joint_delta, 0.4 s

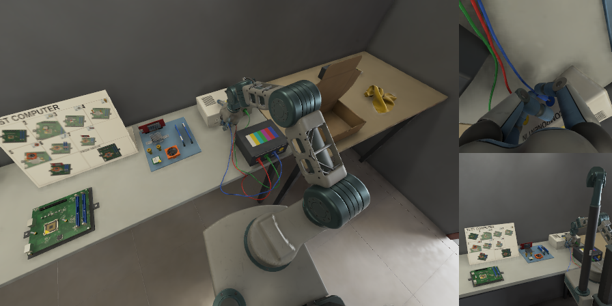R joints 79 -93 48 77 2 35 3, 639 -34 47, 33 6 -94, 93 16 34, 79, tips 0 28 121, 10 0 154, 0 126 136, -10 0 155. Torso joints 570. Base. Camera 9 143 731, 54 -16 -82, -28 -96 0

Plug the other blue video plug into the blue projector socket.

R491508504492500503500499i485500490m500500500r515500490
